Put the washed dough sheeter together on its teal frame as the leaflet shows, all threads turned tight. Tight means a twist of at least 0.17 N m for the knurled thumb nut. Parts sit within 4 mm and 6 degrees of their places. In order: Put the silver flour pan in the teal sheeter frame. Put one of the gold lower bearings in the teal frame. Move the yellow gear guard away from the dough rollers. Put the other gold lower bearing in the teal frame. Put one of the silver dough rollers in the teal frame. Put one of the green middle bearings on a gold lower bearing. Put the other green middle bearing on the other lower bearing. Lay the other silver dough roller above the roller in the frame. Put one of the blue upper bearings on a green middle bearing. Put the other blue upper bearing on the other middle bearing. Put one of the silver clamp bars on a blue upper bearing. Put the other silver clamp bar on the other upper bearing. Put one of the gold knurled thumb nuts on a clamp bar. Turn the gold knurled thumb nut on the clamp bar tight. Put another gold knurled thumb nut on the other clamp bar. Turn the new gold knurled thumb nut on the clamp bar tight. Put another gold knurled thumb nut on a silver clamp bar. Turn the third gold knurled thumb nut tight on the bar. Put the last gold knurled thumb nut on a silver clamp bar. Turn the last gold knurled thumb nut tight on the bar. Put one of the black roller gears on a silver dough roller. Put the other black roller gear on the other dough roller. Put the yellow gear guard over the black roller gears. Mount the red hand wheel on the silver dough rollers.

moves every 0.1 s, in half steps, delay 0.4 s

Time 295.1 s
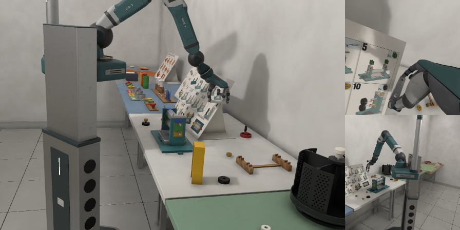C516 R559585635507597523597499477047t515505625i515589626m506545563e481460623

B497500505
B497500506
B497500506
B497500507
B496500507
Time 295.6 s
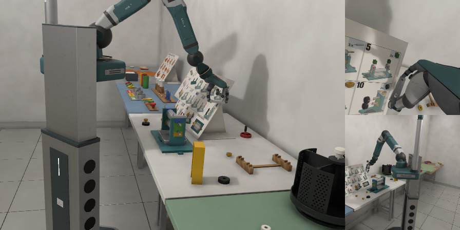C516 R558585637507597523598499478047t515505625i515589626m506545563e480460623

B496500507
B496500507
B496500508
B496500509
B496500509
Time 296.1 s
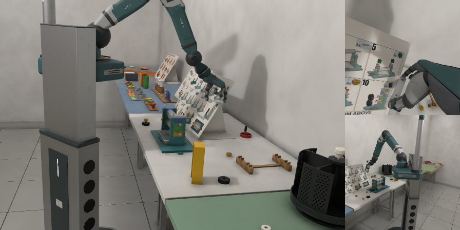C516 R556585639506597524598498481047t515505625i515589626m506545563e479460623

B495500508
B495500508
B495500509
B495500509
B495500509
